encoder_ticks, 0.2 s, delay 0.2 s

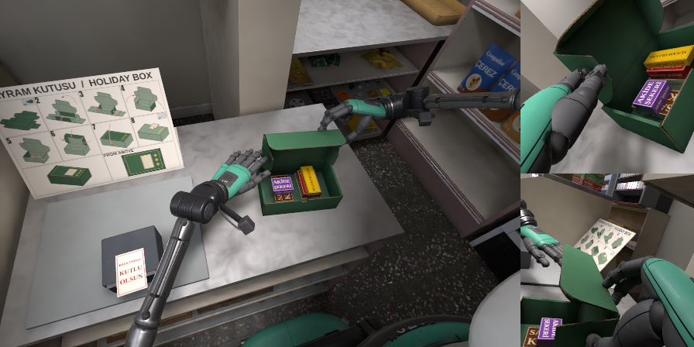R joints -64 142 28 73 38 60 79, 551 -151 194, -11 64 -76, 47 71 53, 50, tips 15 17 124, 24 91 126, 6 74 125, -10 42 59, -21 40 54. L joints 20 39 -24 112 57 -52 -15, 500 105 104, 21 -24 -95, -66 68 -32, 29, tips 56 -104 74, 27 -142 98, 5 -154 102, -17 -144 98, -40 -122 85. Torso joints 283. Base. Camera 148 205 696, 54 -21 -81, -29 -95 5
1322,3660,2365,2883,2477,2736,2949,50,15,17,124,24,91,126,6,74,125,-10,42,59,-21,40,54,2279,2491,1771,3327,2697,1457,1882,29,56,-104,74,27,-142,98,5,-154,102,-17,-144,98,-40,-122,85,283,0,0,2048

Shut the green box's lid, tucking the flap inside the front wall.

1357,3599,2368,2995,2467,2665,2842,51,15,16,124,23,90,126,7,73,125,-10,41,63,-21,40,56,2239,2507,1781,3354,2685,1475,1892,30,56,-104,74,27,-144,97,5,-154,102,-17,-145,98,-40,-122,86,283,0,0,2048
